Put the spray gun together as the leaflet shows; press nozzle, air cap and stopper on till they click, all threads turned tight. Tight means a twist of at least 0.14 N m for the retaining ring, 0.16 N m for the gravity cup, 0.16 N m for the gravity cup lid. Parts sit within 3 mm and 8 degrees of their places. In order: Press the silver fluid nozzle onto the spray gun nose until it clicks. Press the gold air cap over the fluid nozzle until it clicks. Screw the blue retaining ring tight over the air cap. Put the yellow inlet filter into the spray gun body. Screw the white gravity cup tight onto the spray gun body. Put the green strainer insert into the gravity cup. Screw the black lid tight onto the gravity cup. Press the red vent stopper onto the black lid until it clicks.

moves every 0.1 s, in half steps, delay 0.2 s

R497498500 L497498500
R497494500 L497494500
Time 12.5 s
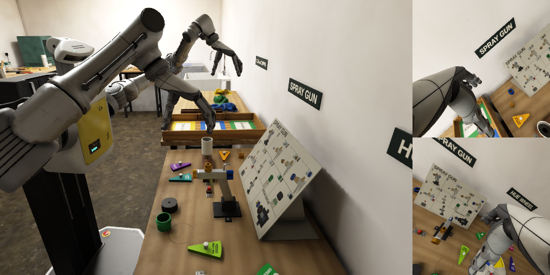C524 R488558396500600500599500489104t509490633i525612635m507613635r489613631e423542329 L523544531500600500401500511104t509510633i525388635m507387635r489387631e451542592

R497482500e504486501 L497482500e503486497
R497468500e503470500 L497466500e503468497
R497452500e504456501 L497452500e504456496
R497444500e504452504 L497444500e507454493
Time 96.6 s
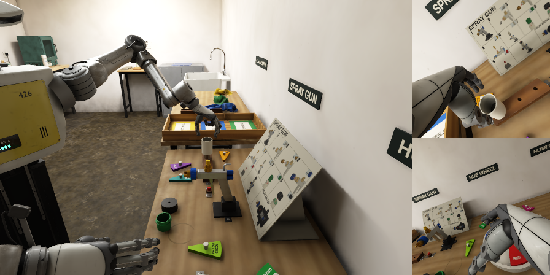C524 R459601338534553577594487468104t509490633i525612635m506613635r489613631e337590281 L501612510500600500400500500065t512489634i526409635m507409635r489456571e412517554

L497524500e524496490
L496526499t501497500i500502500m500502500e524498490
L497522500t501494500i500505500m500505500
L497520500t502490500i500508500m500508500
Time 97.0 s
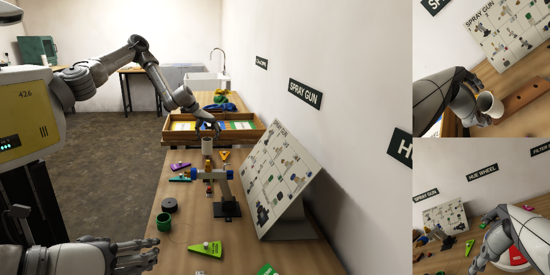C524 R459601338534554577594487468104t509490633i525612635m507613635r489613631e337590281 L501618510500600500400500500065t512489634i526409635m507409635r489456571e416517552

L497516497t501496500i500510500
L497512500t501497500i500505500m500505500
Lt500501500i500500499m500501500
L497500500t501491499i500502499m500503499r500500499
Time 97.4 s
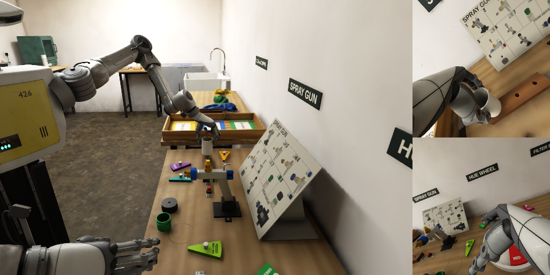C524 R459601338534554577594487468104t509490633i525612635m507613635r489613631e337590281 L501622510500600500400500500050t513483634i526417636m507416635r489456571e419517551

Lt501484497i499506499m500506498r500500497
Lt501479496i499510499m500508498
L499496499t501482496m500508498r500500497
L497484500t501481497i499512499m500510498r500500497
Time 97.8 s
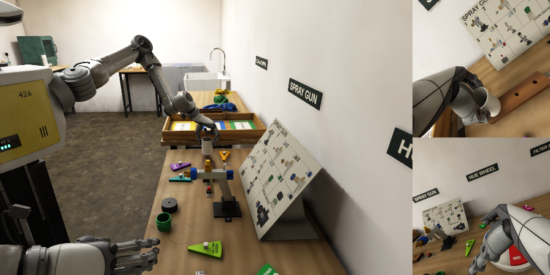C524 R459601338534554577594487468104t509490633i525612635m506613635r489613631e337590281 L501623510500600500400500500047t514480634i526417635m507417635r489456569e419517551

L497470500t501481497r500500497
L496458499t501481497r500500497
L496452493500496500500t501480496r500499497
L500446475500484500500t501481496i499510498r500499497
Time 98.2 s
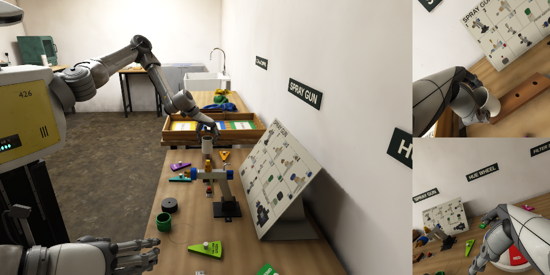C524 R459601338534553577594487468104t509490633i525612635m506613635r489613631e337590281 L501619510500600500400500500046t513480634i526418636m507418635r489456566e416516552

L503440449500470500500t501482496i499509498m499508498r500499497
L504436418500456500500t501483497
L503432394500446500500t501483497r500499498
L501432381501442501500t501482497m500508498
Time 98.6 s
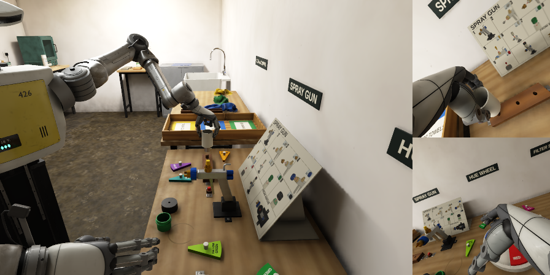C524 R459601338534554577594487468104t509490633i525612635m506613635r489613631e337590281 L501608503500600500401500485046t513481634i526418635m507418635r489455562e418516551

L501434376501442501500t501481496i499510498m500509498r500498499
L499436373503444500500t501480496
L499436373503448500500t501480496
L499436373503450500500t501480496
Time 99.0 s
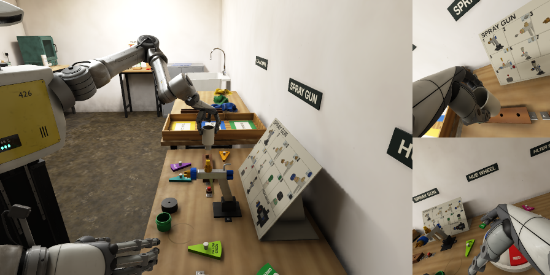C524 R459601338534554577594487468104t509490633i525612635m507613635r489613631e337590281 L502595479500600499415499447046t513481634i526418635m507418635r489454560e440516538

L497436371500452500500t501480496
L496438370500456500500t501480496e584472360
L496442370500460500500t501480496e565456349
L494446371501462501500t501480496e543432341
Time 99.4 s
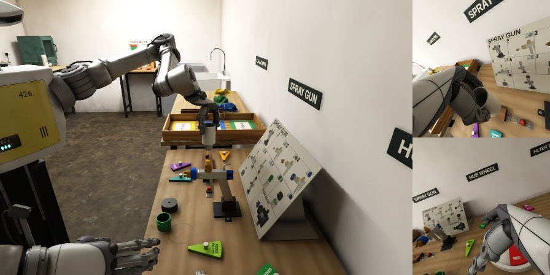C524 R459601338534553577594487468104t509490633i525612635m507613635r489613631e337590281 L502583453500600499439499421046t513480634i526418635m507418635r489453560e460512513

L493450378503466500500t501480496e519416339
L493464395501472499500t501481496e502426359
L492484421499480499500t501481496e493446387
L496506456499490499500t501480496i499510499e495474429
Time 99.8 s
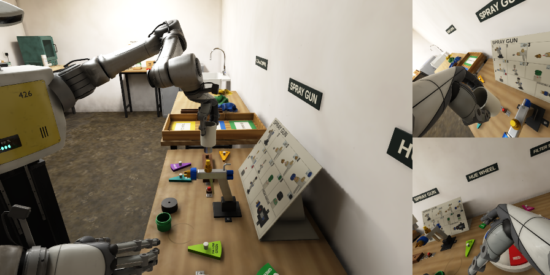C524 R459601338534553577594487468104t509490633i525612635m506613635r489613631e337590281 L501572425499600501463501407046t513480634i526418635m507418635r489453560e465497482

L499518487t501480496e500492463
L500516503t501480496e503502486
L499508504t501481496
Lt500481496
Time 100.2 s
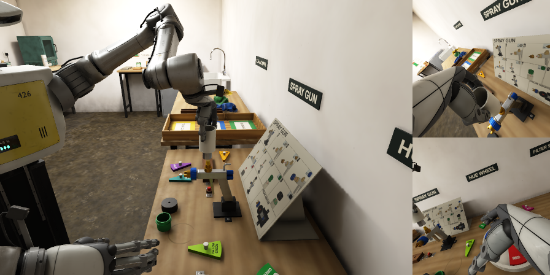C524 R459601338534553577594487468104t509490633i525612635m507613635r489613631e337590281 L501574419500600501468501405046t514480634i526418635m507418635r489453560e464493473

Lt500482497m500508498
Lt500482497
Lt500482497
Lt500482497i499509498
Lt500483497
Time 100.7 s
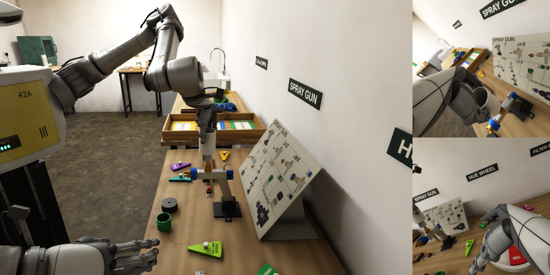C524 R459601338534553577594487468104t509490633i525612635m507613635r489613631e337590281 L501575419500600500467500406046t513481634i526418635m507418635r489453560e464493473

Lt500483497
Lt500482497
Lt500481497i499510499
Lt500480496
L499498504t500481496
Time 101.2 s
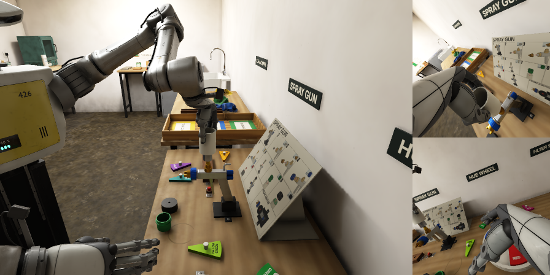C524 R459601338534553577594487468104t509490633i525612635m507613635r489613631e337590281 L501575419500600500467500406047t513481634i526418635m507418635r489453560e464493473

Lt500481496
Lt500482497
Lt500483497i499509498
Lt500483497m500507498
